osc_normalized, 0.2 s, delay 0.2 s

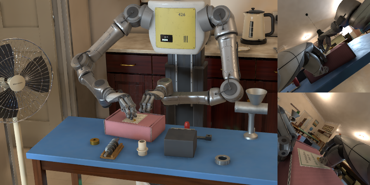R 646 -63 88, 38 56 -74, 42 61 67, 8, tips 17 42 133, 25 66 135, 7 66 135, -11 67 131. L 517 -48 50, 70 -8 -71, -70 8 -71, 15, tips 16 -35 134, 25 -66 135, 7 -66 135, -11 -66 131. Base. Camera 2389 619 854, -89 -33 -33, -33 94 -4

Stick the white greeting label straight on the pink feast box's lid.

[-0.115, 0.017, -0.004, 0.000, 0.000, 0.000, 0.55, -0.004, -0.018, 0.001, 0.000, 0.000, 0.000, 0.000, 0.000, 0.000, 0.000, 0.000, 0.000, 0.000, 0.000, 0.000, 0.000, 0.000, 0.000, 0.71, 0.000, 0.000, 0.000, 0.000, 0.000, 0.000, 0.000, 0.000, 0.000, 0.000, 0.000, 0.000, 0.000, 0.000, 0.000]
